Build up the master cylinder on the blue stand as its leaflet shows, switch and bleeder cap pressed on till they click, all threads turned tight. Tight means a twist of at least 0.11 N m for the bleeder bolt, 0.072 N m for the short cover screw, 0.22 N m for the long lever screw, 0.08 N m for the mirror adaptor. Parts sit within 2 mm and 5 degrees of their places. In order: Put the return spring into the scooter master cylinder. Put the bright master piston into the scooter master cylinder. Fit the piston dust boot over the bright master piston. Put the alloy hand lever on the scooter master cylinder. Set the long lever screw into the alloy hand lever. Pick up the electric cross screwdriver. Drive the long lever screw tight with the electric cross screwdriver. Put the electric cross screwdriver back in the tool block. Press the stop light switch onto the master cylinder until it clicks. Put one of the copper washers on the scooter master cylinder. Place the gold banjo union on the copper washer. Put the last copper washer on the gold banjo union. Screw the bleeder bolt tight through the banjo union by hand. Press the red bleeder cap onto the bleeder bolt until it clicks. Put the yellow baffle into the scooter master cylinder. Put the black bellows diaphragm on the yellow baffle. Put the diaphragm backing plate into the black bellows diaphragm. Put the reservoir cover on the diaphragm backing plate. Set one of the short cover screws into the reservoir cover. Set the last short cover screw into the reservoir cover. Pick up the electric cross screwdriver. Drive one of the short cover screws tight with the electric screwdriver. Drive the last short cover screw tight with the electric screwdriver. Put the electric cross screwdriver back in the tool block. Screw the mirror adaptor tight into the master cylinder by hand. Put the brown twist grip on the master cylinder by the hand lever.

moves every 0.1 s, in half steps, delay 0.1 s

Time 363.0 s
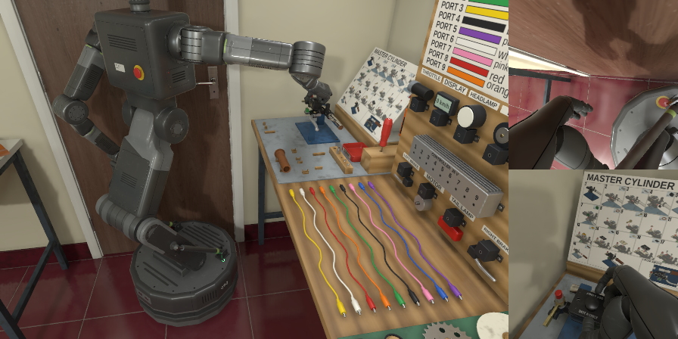C531 R567627600493586551599498516026t517518607i517573608m507545563r489543556l478541551e537558499 L349734570538583459570445455096t515512623i521394624m504394625r487393622l472396602e328612544

R502482504
R504476503
R508472503
R509472504
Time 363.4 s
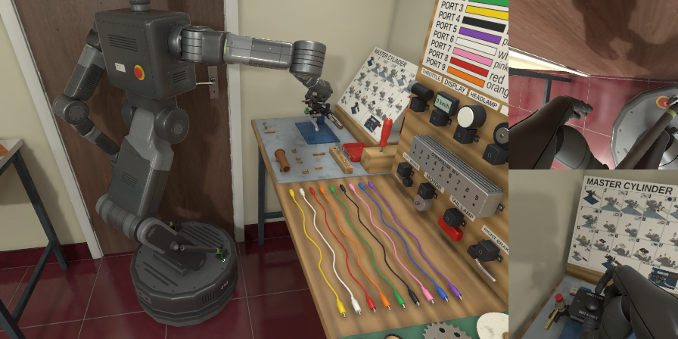C531 R568623600494586551599498516026t516518608i517573608m507545563r489543556l478541551e537556498 L349734570538583459570445454096t515512623i521394624m504394625r487393622l472396602e328612544

R509474504
hold
R504492503
hold
